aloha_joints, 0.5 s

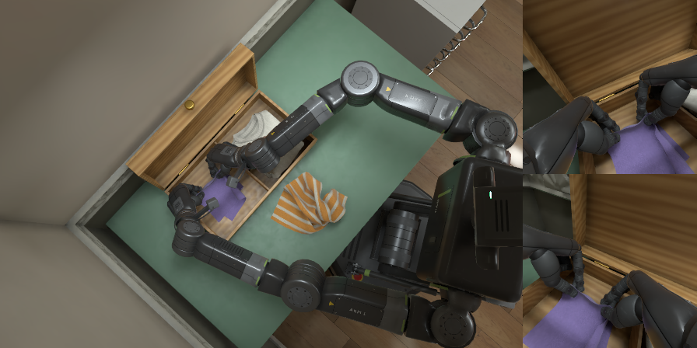R joints 88 14 -92 69 49 -57 97, 677 11 821, 11 39 -91, 94 -34 -3, 0, tips 16 37 125, 24 50 126, 7 52 124, -10 44 55, -22 42 51. L joints 85 5 -54 17 88 -63 -23, 712 80 824, -22 -33 -92, -86 50 2, 0, tips 18 -35 125, 25 -48 125, 6 -49 124, -10 -43 56, -21 -41 50. Torso joints 211. Base. Camera 496 171 2115, 4 -15 -99, -96 -28 0
[1.478, 0.090, -0.946, 0.292, 1.542, -1.092, -0.407, 0.00, 0.018, -0.035, 0.125, 0.025, -0.048, 0.125, 0.006, -0.049, 0.124, -0.010, -0.043, 0.056, -0.021, -0.041, 0.050, 1.541, 0.237, -1.606, 1.199, 0.848, -0.992, 1.685, 0.00, 0.016, 0.037, 0.125, 0.024, 0.050, 0.126, 0.007, 0.052, 0.124, -0.010, 0.044, 0.055, -0.022, 0.042, 0.051, 0.211, 0.000, 0.000, 0.000]

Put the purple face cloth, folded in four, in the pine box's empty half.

[1.497, 0.029, -0.896, 0.131, 1.569, -1.075, -0.537, 0.00, 0.020, -0.075, 0.105, 0.017, -0.030, 0.116, 0.004, -0.035, 0.115, -0.010, -0.043, 0.056, -0.021, -0.041, 0.051, 1.529, 0.231, -1.620, 1.181, 0.811, -0.970, 1.695, 0.00, 0.018, 0.067, 0.111, 0.019, 0.034, 0.118, 0.006, 0.043, 0.118, -0.010, 0.044, 0.055, -0.022, 0.042, 0.051, 0.211, 0.000, 0.000, 0.000]
